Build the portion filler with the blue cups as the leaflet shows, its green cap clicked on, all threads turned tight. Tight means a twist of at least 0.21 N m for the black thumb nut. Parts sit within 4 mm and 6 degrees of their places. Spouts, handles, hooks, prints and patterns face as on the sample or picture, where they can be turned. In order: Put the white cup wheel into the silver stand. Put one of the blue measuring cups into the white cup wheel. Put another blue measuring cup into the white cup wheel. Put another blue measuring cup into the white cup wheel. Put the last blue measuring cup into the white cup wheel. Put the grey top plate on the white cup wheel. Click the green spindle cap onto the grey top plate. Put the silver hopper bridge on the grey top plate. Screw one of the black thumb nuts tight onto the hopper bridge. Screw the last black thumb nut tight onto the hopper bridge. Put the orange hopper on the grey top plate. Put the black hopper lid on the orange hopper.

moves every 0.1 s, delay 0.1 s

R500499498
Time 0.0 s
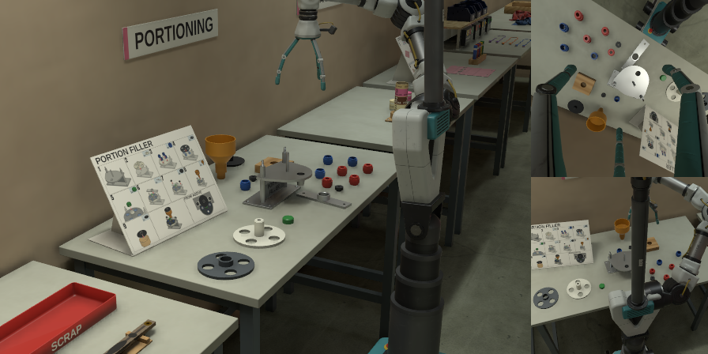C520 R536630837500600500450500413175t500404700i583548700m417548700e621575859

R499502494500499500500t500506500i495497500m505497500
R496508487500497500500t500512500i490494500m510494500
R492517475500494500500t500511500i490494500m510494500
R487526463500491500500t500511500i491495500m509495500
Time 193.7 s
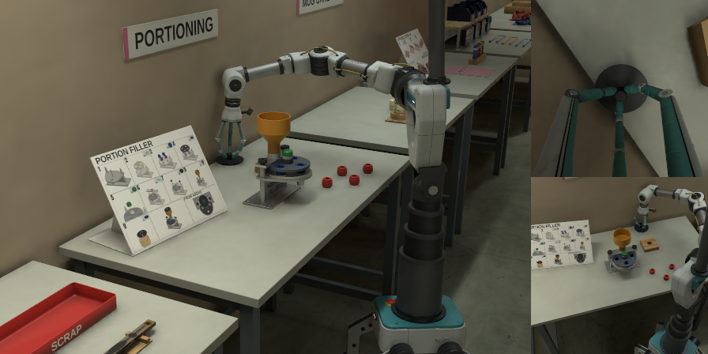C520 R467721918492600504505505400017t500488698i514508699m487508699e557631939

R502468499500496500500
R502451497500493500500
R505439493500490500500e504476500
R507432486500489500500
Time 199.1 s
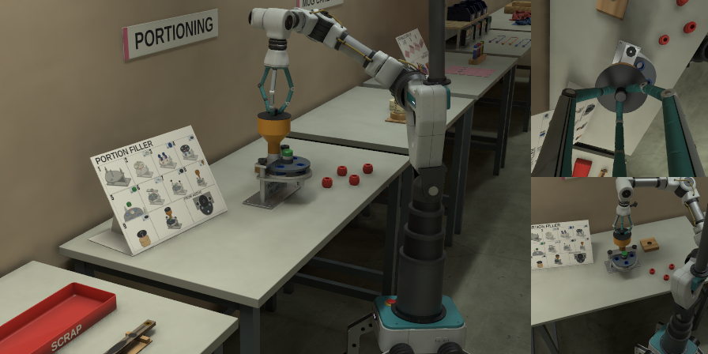C520 R509652826494600497577503436027t500482699i518511699m482510699e551593907

R502487499t500490500i508504500m492505500
R503476498501500499500t500486500i512506500m488507500
R505465496501500498500i509505500
R512461492502500498500
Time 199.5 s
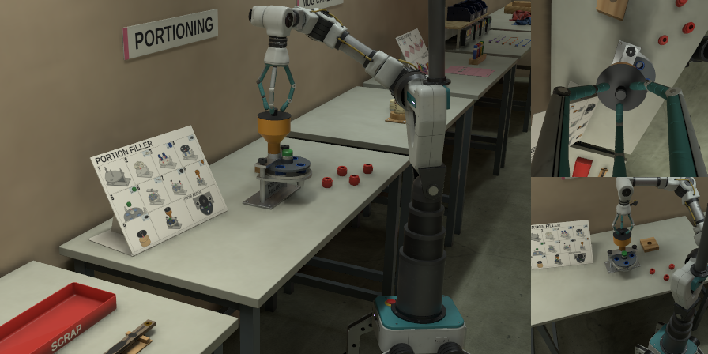C520 R509649826494600497577503436050t500469699i527516699m473515699e551592906

R521462487502500498500
R531469483502500498500
R536476481501500497500
R534484482501500497500
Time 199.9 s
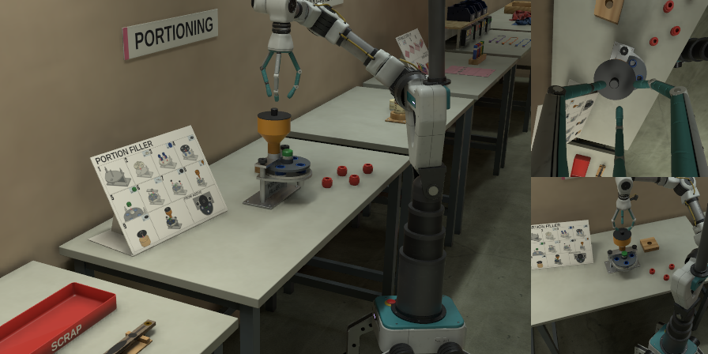C520 R514637823497600499577502436060t500464699i532518699m469518699e553587901

R527490485
R519495490
R511497494
hold
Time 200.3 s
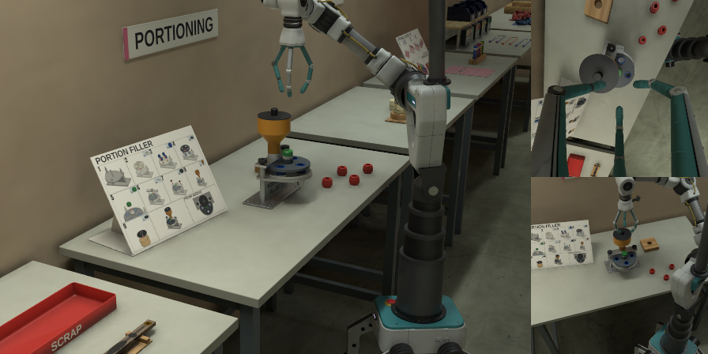C520 R524633818499600500577501436060t500464699i532518699m469518699e554584898

hold
hold
hold
hold
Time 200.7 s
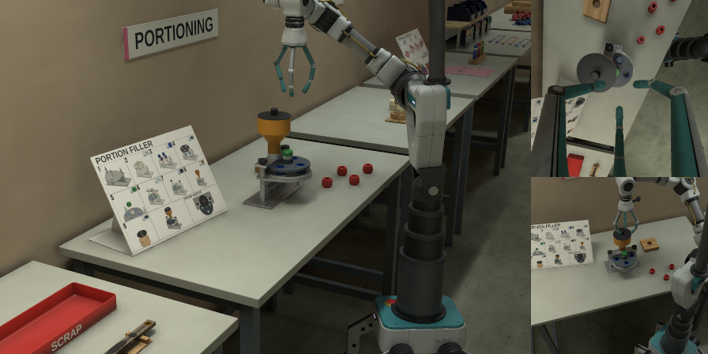C520 R525633818499600500577500436060t500464699i532518699m469518699e555584898

hold
hold
hold
hold
